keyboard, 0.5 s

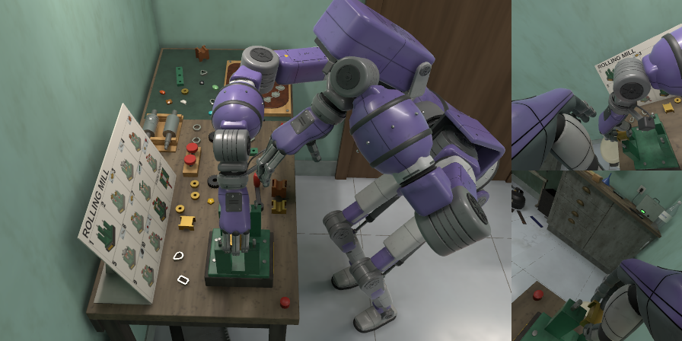R -37 904 606, 0 100 1, 2 1 -100, 28, tips 15 26 124, 21 69 125, 4 69 124, -13 68 122. L 63 695 641, 0 100 0, 94 0 35, 96, tips 15 12 123, 21 -106 124, 4 -106 125, -13 -107 122. Base. Camera 1095, 0 74 67, 100 1 0

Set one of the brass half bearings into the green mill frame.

R> a1 f12 x15
